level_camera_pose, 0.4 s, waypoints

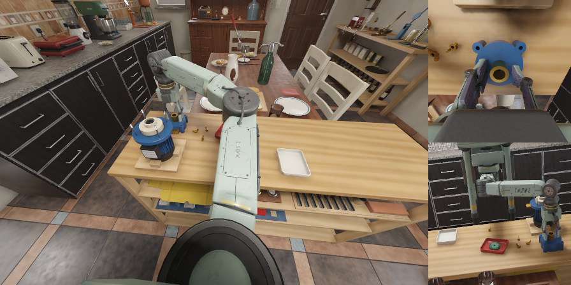R -196 424 576, 0 100 0, -100 0 9, 50. Base. Head 5 47. Camera 490, 0 73 68, 100 0 0
R451606394500600500400500509050 B500500500 E500500

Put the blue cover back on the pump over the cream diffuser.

R451606394500600500400500509010
